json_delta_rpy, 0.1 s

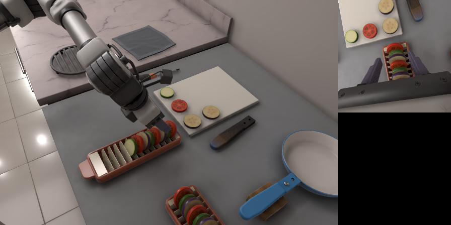R 596 -422 97, 46 -18 -87, -37 -93 -1, 61. Base. Camera 258 -687 593, 55 38 -74, 60 -80 3

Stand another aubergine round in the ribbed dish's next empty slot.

{"arm": {"position": {"x": 21.4, "y": -8.6, "z": -2.4}, "rotation": {"roll": 1.1, "pitch": 2.4, "yaw": -0.1}}}
